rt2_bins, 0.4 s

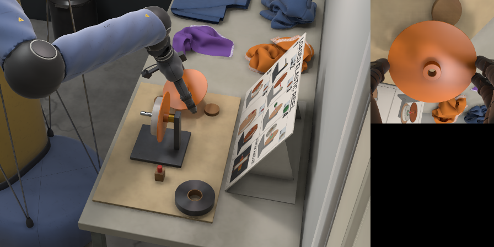R 586 142 861, 11 39 -91, -78 60 16, 135, tips 0 -80 177, 15 77 179, -15 77 178. Base. Camera 1365 -1050 2097, -39 60 -70, 83 55 1

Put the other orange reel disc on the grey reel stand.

0 91 105 139 179 125 100 54 128 128 128 128 128 128 128 128 128 128 128 128
